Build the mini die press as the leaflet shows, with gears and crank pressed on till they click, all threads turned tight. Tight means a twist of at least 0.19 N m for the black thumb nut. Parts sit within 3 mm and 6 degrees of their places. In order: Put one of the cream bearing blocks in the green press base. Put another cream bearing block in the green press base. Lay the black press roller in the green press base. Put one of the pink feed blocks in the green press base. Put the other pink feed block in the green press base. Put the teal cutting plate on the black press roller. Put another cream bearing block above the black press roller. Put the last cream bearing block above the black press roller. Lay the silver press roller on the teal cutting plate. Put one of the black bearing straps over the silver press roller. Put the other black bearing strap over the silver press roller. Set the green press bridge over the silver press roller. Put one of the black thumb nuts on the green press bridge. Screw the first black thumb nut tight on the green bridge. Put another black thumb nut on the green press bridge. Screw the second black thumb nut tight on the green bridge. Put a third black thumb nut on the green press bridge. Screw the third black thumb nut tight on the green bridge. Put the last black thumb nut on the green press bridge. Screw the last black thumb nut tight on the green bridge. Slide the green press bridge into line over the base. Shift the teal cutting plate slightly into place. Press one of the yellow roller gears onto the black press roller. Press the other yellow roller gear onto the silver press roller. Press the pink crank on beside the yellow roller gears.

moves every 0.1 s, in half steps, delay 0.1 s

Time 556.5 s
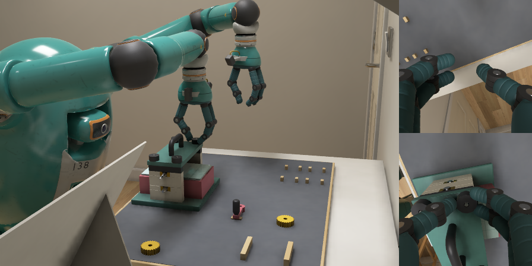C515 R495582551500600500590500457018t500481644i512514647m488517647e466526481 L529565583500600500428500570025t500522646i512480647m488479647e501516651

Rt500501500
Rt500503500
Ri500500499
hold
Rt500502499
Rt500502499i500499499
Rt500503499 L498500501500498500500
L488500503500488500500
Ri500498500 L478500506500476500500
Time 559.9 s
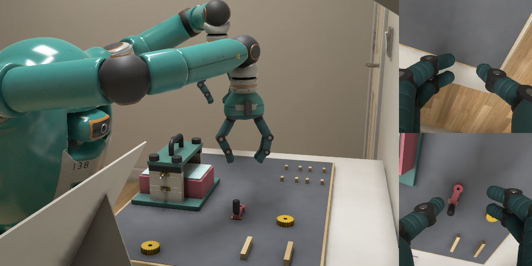C515 R524584511501600495599500514049t500467645i512532647m488533647e464530470 L510565589500600501400500503025t500522646i512480647m488479647e492516661

R556536426495466498500e503512505
R554534431497466499500
R549534433497470499500
R536526450497476499500
R524518467497484499500
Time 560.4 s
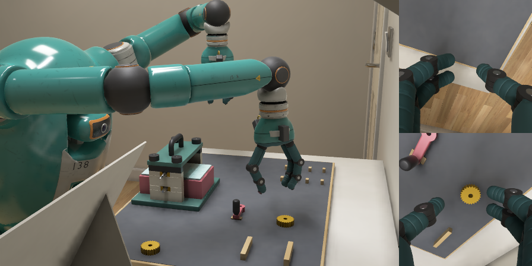C515 R538594492503600493590500544049t500467645i512532647m488533647e465537473 L510565589500600501400500503025t500522646i512480647m488479647e492516661

R512508483497492499500
R504502494
hold
R501500502
hold
hold
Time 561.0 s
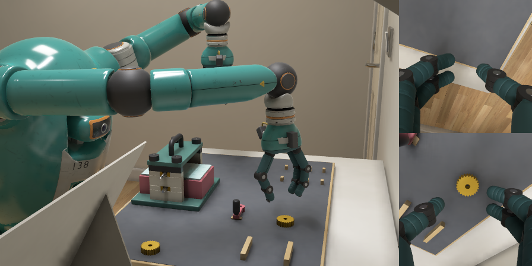C515 R540595489504600492588501547049t500467645i512532647m488533647e466537475 L510565589500600501400500503025t500522646i512480647m488479647e492516661

L489500481500504500500t500504500i500496500m500497500
L478498457500506500500t500506500i500494500m500495500
L468498435500510500500m500495500e541486450
L459498422500512500500
L453498414498514501500
